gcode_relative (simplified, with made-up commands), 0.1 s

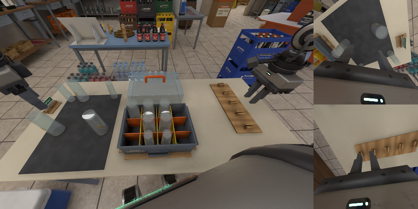R 256 -453 172, 1 0 -100, 96 -28 1, 22. L 454 271 208, 0 0 -100, 83 55 0, 68. Base. Head -19 50. Camera 112 -25 460, 60 -21 -77, -32 -95 0

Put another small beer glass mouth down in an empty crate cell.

T2 G91 G1 X3.4 Y17.4 Z-7.2
